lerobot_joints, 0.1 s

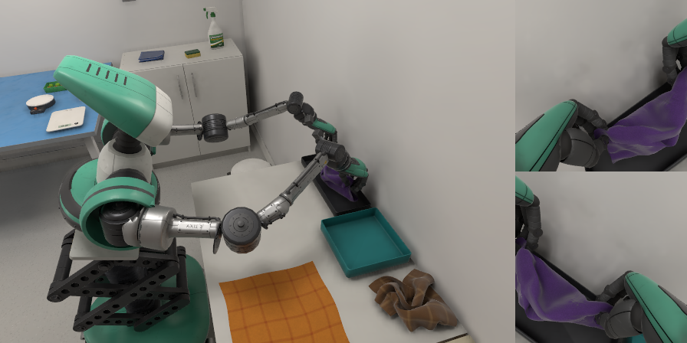R joints 103 24 -65 60 62 -68 29, 775 -111 82, 0 15 -99, 99 12 2, 0, tips 12 45 122, 22 56 126, 4 58 126, -13 50 122, -28 51 109. L joints 94 9 -40 58 37 -79 27, 770 61 92, 0 -14 -99, -100 9 -1, 0, tips 18 -49 120, 24 -61 126, 5 -54 124, -12 -53 121, -28 -54 109. Torso joints 88. Base. Camera 331 -846 802, 15 77 -63, 97 -24 -5
{"right_j1.pos": 102.9, "right_j2.pos": 23.5, "right_j3.pos": -64.5, "right_j4.pos": 59.8, "right_j5.pos": 62.1, "right_j6.pos": -67.6, "right_j7.pos": 28.6, "right_grip.pos": 0, "right_thumb_x.pos": 12.0, "right_thumb_y.pos": 45.2, "right_thumb_z.pos": 122.2, "right_index_x.pos": 21.7, "right_index_y.pos": 55.5, "right_index_z.pos": 126.1, "right_middle_x.pos": 3.5, "right_middle_y.pos": 57.5, "right_middle_z.pos": 125.9, "right_ring_x.pos": -12.5, "right_ring_y.pos": 49.7, "right_ring_z.pos": 121.9, "right_little_x.pos": -27.9, "right_little_y.pos": 51.4, "right_little_z.pos": 109.5, "left_j1.pos": 93.7, "left_j2.pos": 9.2, "left_j3.pos": -40.4, "left_j4.pos": 58.2, "left_j5.pos": 37.2, "left_j6.pos": -78.9, "left_j7.pos": 27.2, "left_grip.pos": 0, "left_thumb_x.pos": 17.6, "left_thumb_y.pos": -48.8, "left_thumb_z.pos": 120.0, "left_index_x.pos": 24.4, "left_index_y.pos": -60.7, "left_index_z.pos": 126.0, "left_middle_x.pos": 4.7, "left_middle_y.pos": -54.3, "left_middle_z.pos": 123.6, "left_ring_x.pos": -12.1, "left_ring_y.pos": -52.7, "left_ring_z.pos": 121.4, "left_little_x.pos": -28.0, "left_little_y.pos": -54.3, "left_little_z.pos": 109.0, "t1.pos": 88.0, "forward.pos": 0.0, "left.pos": 0.0, "turn_left.pos": 0.0}

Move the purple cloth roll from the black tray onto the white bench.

{"right_j1.pos": 103.3, "right_j2.pos": 23.4, "right_j3.pos": -64.2, "right_j4.pos": 59.6, "right_j5.pos": 62.3, "right_j6.pos": -68.1, "right_j7.pos": 28.4, "right_grip.pos": 0, "right_thumb_x.pos": 16.3, "right_thumb_y.pos": 54.5, "right_thumb_z.pos": 118.3, "right_index_x.pos": 19.9, "right_index_y.pos": 45.6, "right_index_z.pos": 122.6, "right_middle_x.pos": 4.2, "right_middle_y.pos": 51.8, "right_middle_z.pos": 123.4, "right_ring_x.pos": -12.5, "right_ring_y.pos": 50.5, "right_ring_z.pos": 121.9, "right_little_x.pos": -27.9, "right_little_y.pos": 51.3, "right_little_z.pos": 109.5, "left_j1.pos": 94.7, "left_j2.pos": 9.0, "left_j3.pos": -40.1, "left_j4.pos": 57.9, "left_j5.pos": 37.3, "left_j6.pos": -79.7, "left_j7.pos": 27.0, "left_grip.pos": 0, "left_thumb_x.pos": 19.1, "left_thumb_y.pos": -69.1, "left_thumb_z.pos": 108.7, "left_index_x.pos": 19.4, "left_index_y.pos": -40.0, "left_index_z.pos": 117.6, "left_middle_x.pos": 4.9, "left_middle_y.pos": -49.2, "left_middle_z.pos": 121.3, "left_ring_x.pos": -12.1, "left_ring_y.pos": -53.4, "left_ring_z.pos": 121.3, "left_little_x.pos": -28.0, "left_little_y.pos": -54.3, "left_little_z.pos": 109.0, "t1.pos": 88.1, "forward.pos": 0.1, "left.pos": 0.0, "turn_left.pos": 0.0}
